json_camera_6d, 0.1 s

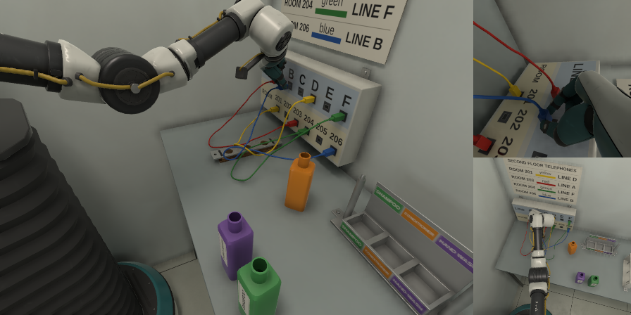R 135 -222 704, 58 47 67, -40 -55 73, 3, tips 16 33 124, 16 58 125, 6 45 63, -10 43 56, -22 42 51. Base. Camera 442, -2 -80 -60
{"arm": {"position": [0.135, -0.222, 0.704], "rotation": [-0.708, 0.694, 0.129, -0.404, -0.549, 0.732], "gripper": 0.003, "thumb": [0.016, 0.033, 0.124], "index": [0.016, 0.058, 0.125], "middle": [0.006, 0.045, 0.063], "ring": [-0.010, 0.043, 0.056], "little": [-0.022, 0.042, 0.051]}, "base": [0.000, 0.000, 0.000]}

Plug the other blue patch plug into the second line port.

{"arm": {"position": [0.138, -0.223, 0.704], "rotation": [-0.708, 0.694, 0.130, -0.404, -0.549, 0.732], "gripper": 0.000, "thumb": [0.021, 0.068, 0.108], "index": [0.023, 0.025, 0.107], "middle": [0.006, 0.045, 0.063], "ring": [-0.010, 0.043, 0.056], "little": [-0.022, 0.042, 0.051]}, "base": [0.000, 0.000, 0.000]}
